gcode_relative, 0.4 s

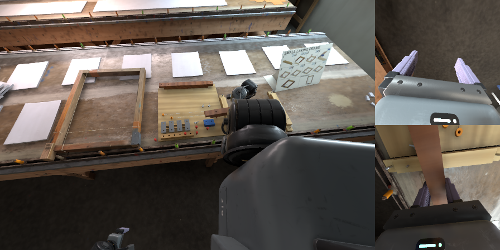R -93 -662 885, 1 -4 -100, 31 -95 4, 38. L 463 129 783, 0 0 -100, 0 100 0, 94. Base. Head -83 60. Camera 168 -65 1654, 6 -49 -87, -99 -12 0

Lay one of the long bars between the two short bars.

T1 G91 G1 X-4.2 Y9.7 Z-16.4 A0.2 B0.1 C0.1 S24.8
